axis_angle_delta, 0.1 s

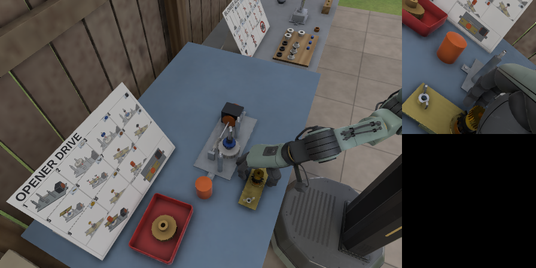R 398 267 32, 0 0 -100, 100 -2 0, 64, tips 19 15 148, 31 97 150, 8 97 150, -13 48 80. Camera 366 686 778, 29 -54 -79, -91 -42 -4

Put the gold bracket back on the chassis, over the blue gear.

position: 0.0 0.0 -1.0; rotation: 0.36 -0.79 0.49 0.3; gripper: 6.4; thumb: 0.0 0.0 0.0; index: 0.0 -0.1 0.0; middle: 0.0 -0.1 0.0; ring: 0.0 0.0 -0.1
